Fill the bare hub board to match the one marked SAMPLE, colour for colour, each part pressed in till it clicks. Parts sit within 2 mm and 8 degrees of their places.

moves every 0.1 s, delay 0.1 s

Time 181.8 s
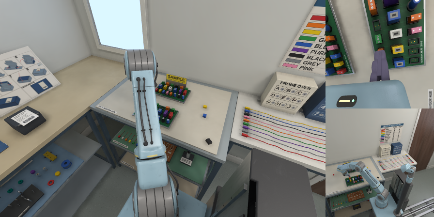C543 R484641420545587478456500410000e480557363 E437543

R501506500
R501507500
R500509500
R500510500
hold
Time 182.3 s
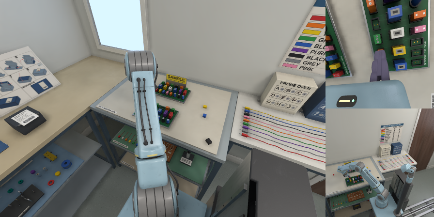C543 R484644420545587478456500410000e480558365 E437543

R500509500500499500500
hold
hold
R500503500
R500498500
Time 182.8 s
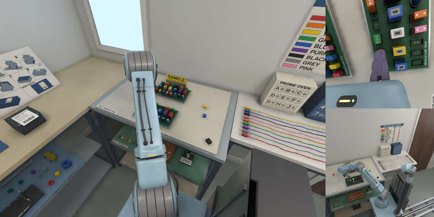C543 R484644420545587478456500410000e480558364 E437543

R500492500
R500488500
R500491500
hold
hold
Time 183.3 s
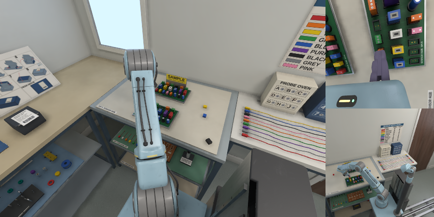C543 R484641420545587478457500410000e480556363 E437543

hold
R509498497502500503500
R520496494504500508529
R537495489506500514500
R550498486508499518500
R556499484509499520500
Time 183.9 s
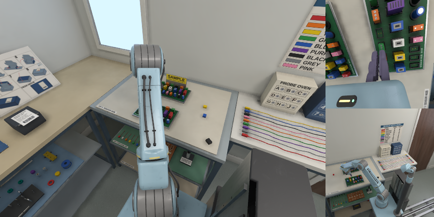C543 R493640417535592483457500410009e489550358 E437543

R551500485509500519500
R550502486509500519500
R550502486508499519500
R547502486508499518500e542497478
R547503486508500517500e533499482
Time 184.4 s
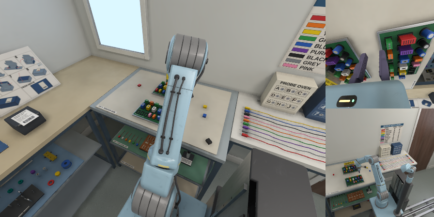C543 R520640409500600499459499409029e517541344 E437543

R548504486508500517500e534503485
R548505487508500517500e543509484
R548506486509499518500e553515480
R551506484509499519500
R546507486508500517500
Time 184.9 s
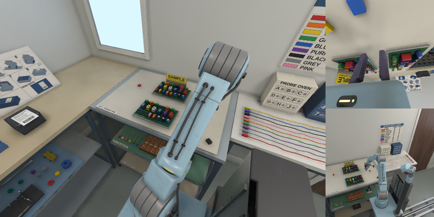C543 R546643401468594514459500409029e539545334 E437543

R536509489506500513500
R521507493504500508500
R508504497502500504500
R502501499
hold
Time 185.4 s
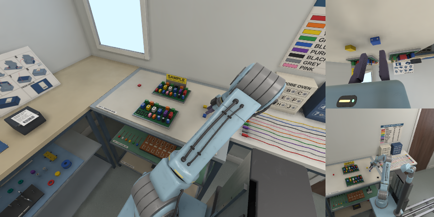C543 R561646396450584522460500409029e557554327 E437543

hold
hold
R498506498
R496512496500501500500
R497514497
R499513499500501500500
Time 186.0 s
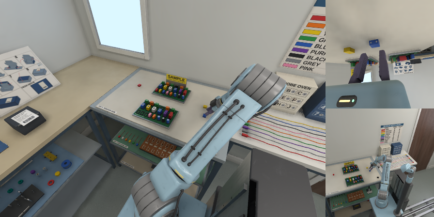C543 R561649395450584522459500409029e558555327 E437543

R500512500
R500510500500500500471
R500506501
R501502501
R501500501
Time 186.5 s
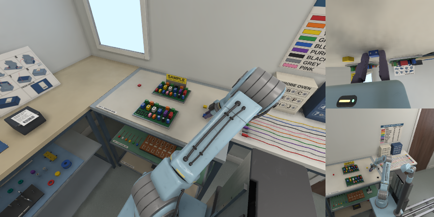C543 R560654395450584523459500409021e560557328 E437543

hold
hold
hold
hold
hold
R500488500
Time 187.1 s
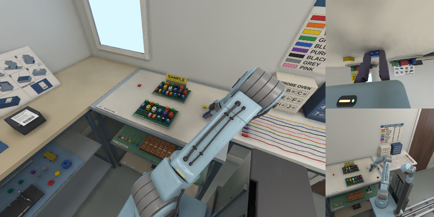C543 R561654395450584523459500409020e560558328 E437543

R498477500500500499500
R489474500498500495500
R479479501495500491500
R467485501492500486500
R460488500491500481500e448471510
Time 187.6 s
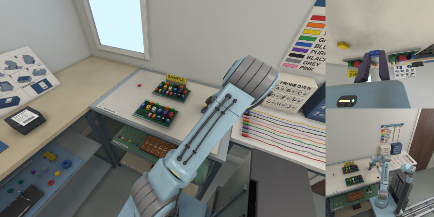C543 R555644395458589519458500409020e551549328 E437543

R456490501490500479500e443474511
R454491500489500478500e446479511
R451492501488500477500e450485510
R448493501488500476500e454491512
R447495500488500475500e459498516
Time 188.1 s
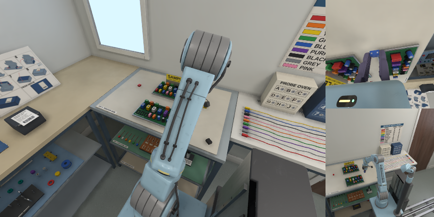C543 R530639396497600500458499409020e523536333 E437543

R445496500487500474500e464504522
R446497501488501474500e465511528
R447499502488501474500e459516532
R450501500488500476500e454520532
R449502500488500475500e447525533
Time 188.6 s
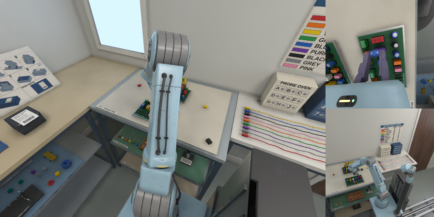C543 R502636396542588479456499410020e502539345 E437543

R447504500488500474500
R448507500488500475500
R456511500489500480500
R469515500492500486500
R486516500496500493500
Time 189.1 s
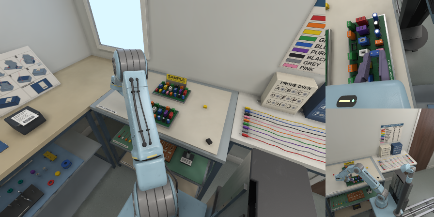C543 R477640397573558465456500410020e473555360 E437543

R496515500
R501508499
R500503499
hold
hold
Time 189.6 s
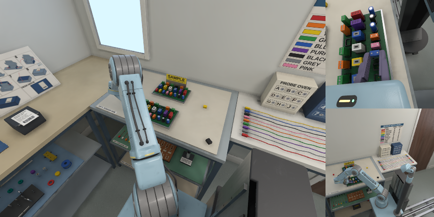C543 R474644397575555463456500410020e467562364 E437543

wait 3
R500503501
R500505502499499500500
R500506501
R500506500
R500506500
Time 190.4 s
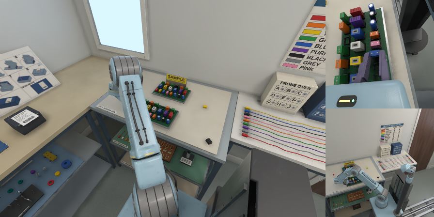C543 R474646397576554464457499410020e467563364 E437543

R500507500
R500509500e503506505
R500508500
R500509500
hold
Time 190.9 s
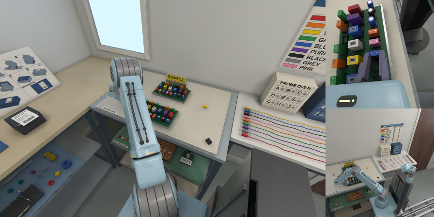C543 R474648397576554464457500410020e467565366 E437543

hold
R500504500
R500501499499499502510
R500501499499499502506
R500500500500500501500
hold
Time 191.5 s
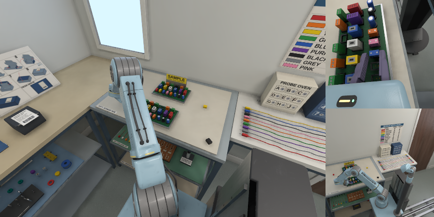C543 R474648397576554464458499409027e467564366 E437543

hold
hold
R500497499
R499491498
R499479498
R500470499501500500500
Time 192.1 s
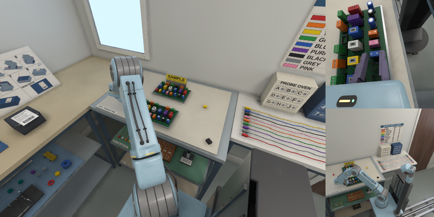C543 R474647396576555464457499410027e467563365 E437543

R505478497505504498500
R512490494511510496500
R523498491520519493500e509486491
R533499486528527490500e512482488
R537500484531531488500e510481485
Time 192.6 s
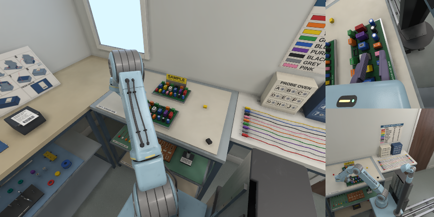C543 R480638394573557462445517419027e470555359 E437543

R539501483533533487500e511482485
R540501482533535486500
R542501482532537486500
R543502482532539485500
R542502482531540484500
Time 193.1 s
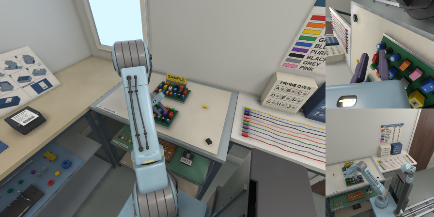C543 R501638384562565456424564488027e477546352 E437543

R542502482529541483500
R541503482527541483500
R542503482526542482500e517495496
R541504483524541482500e517497498
R542505482523542481500e516499500
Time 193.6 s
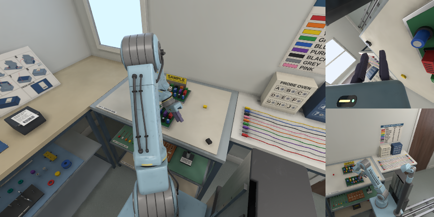C543 R523640374549572451471566569027e486541348 E437543

R542505481521543481500
R542505482520543481500
R543506482519545480500
R540506482517543481500
R538506484515541481500e518508508
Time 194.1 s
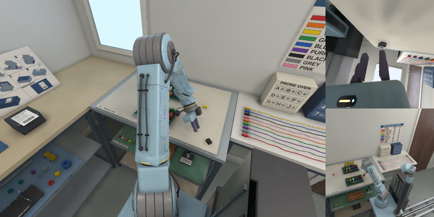C543 R546643364534577447555529578027e494542349 E437543

R530506487511532485500
R520506491506521491500
R510504495503511495500
hold
hold
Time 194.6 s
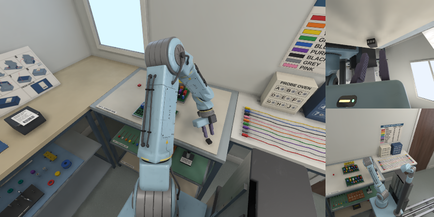C543 R559646357525580445591500542027e501546353 E437543

hold
hold
R498504497500501500500
R497508494500502500500
R498511495
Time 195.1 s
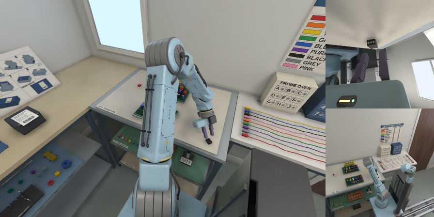C543 R559647357525580445591500541027e501546354 E437543

R499512498
R500513500
R500511500500500500473
R499506500
R498502500
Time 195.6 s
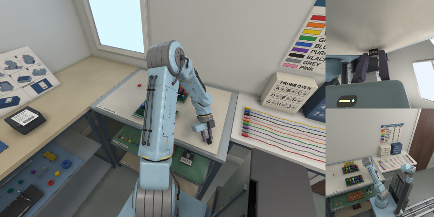C543 R559653356525580445591500541021e501549357 E437543

hold
hold
hold
hold
hold
R500488500
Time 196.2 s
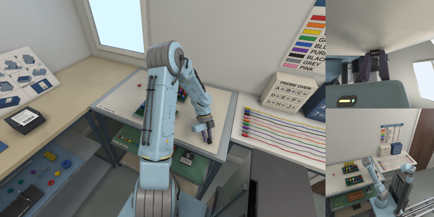C543 R558653356525580445591500541018e501550357 E437543

R499477501500499501500
R494475505498495505500
R487479513495490511500
R475484524491482522500
R465485533488474531500
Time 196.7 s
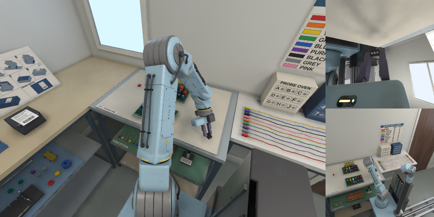C543 R555644358522580444588509547018e500544352 E437543

R460488537489471536500e511505504
R460490537490471537500e512509508
R459491538492470539500e512513512
R458494538494471540500e512516515
R457495539497471542500
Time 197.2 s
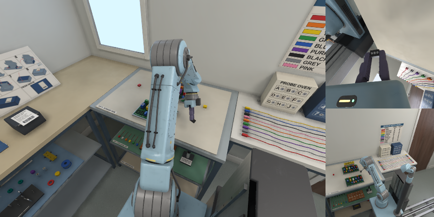C543 R535637378503576436531561573018e504547354 E437543

R459497538499472543500
R457499539501471544500
R457501540503472545500
R456503541505473545500
R458505539507476544500
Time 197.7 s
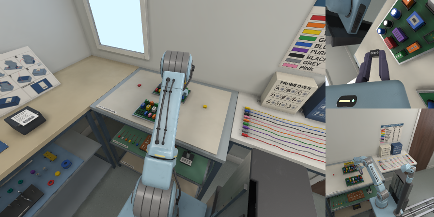C543 R513635399480568430443550565018e511560365 E437543

R467508531507482536500
R478512521506488526500
R488515511504494514500
R495515504502498505500
R499511501
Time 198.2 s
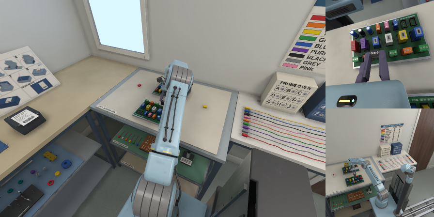C543 R497640413465560428410501544018e515578375 E437543

R500505500500500500500
hold
hold
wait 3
R500504500500499499500
R500508499499499498500
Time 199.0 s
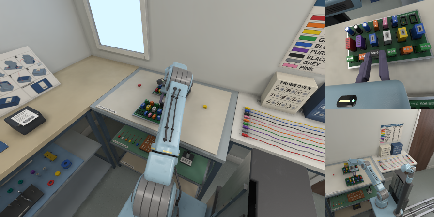C543 R497643414465560428410500544018e515580376 E437543

R499508499
R499506500e503504501
R500506500
R501507500
R500508500
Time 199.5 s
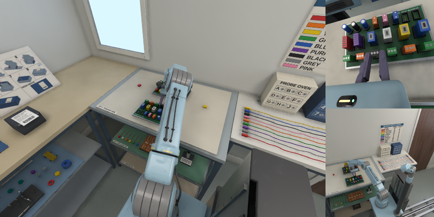C543 R497647413467560427410502543018e515582377 E437543

R500508500
R500509500
hold
hold
R500505500
R500502500501499500510
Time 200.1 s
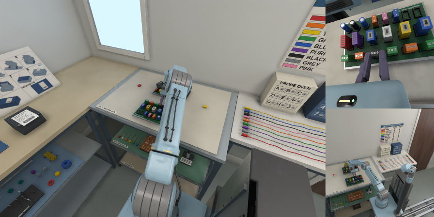C543 R497648414466559427410502543018e515583378 E437543

R500501500501499500503
hold
hold
hold
hold
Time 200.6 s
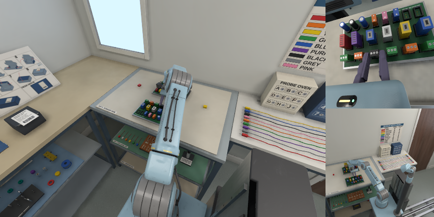C543 R497648413467560427410502543022e515583377 E437543

hold
R499497500
R499491500
R499479500
R500471500
R505477501499504495500
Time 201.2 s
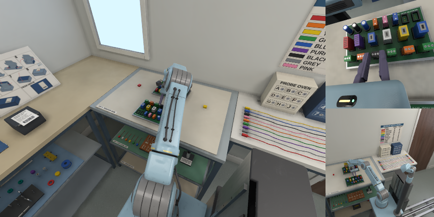C543 R496644413467560427410502543022e514581376 E437543

R512490501497509488507
R523498502494517479500
R532500502492524471500
R538502503491529466500
R539503503491531465500
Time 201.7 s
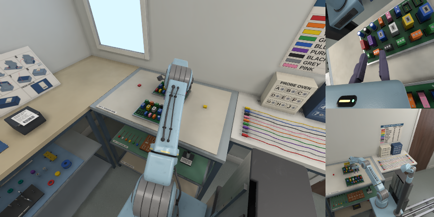C543 R506637414468564430427531562029e514576374 E437543

R540504503491533465500
R540504503492533466500
R540504503492534467500e506506501
R539504503493535468500
R540505503494537468500
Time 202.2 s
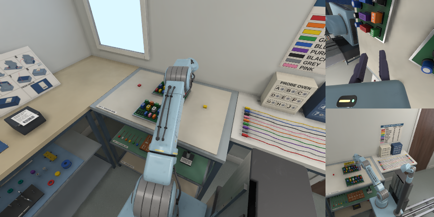C543 R527639416473573438505566575029e515577374 E437543

R540506503494537468500
R540507503494538470500
R540507503494538471500
R540507503495539472500
R540508503496540472500
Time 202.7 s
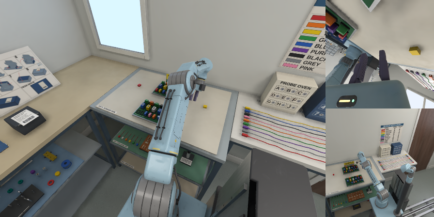C543 R549641417477581447582546535029e519584376 E437543

R539508503497540474500
R536508503497537478500
R528508502498528483500
R517507501499518489500
R507504501500508495500
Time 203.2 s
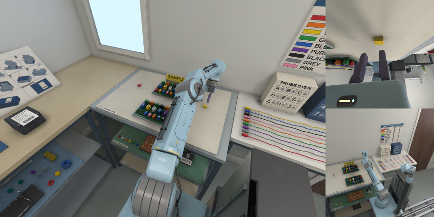C543 R568646419482587455595504470029e527595377 E437543

hold
R501500500500500500500
hold
hold
hold
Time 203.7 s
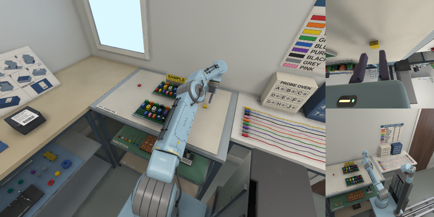C543 R570647419482588456593500463029e529596377 E437543

R500503498500501500500
R500507496
R500510497
R500511500
R500512501
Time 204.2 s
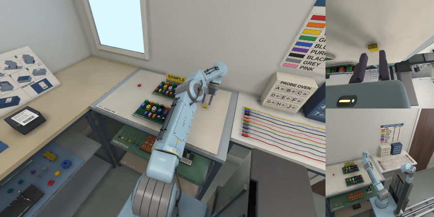C543 R570650418482588456592500462029e528596377 E437543

R499511500500500500471
hold
R498502501
hold
hold
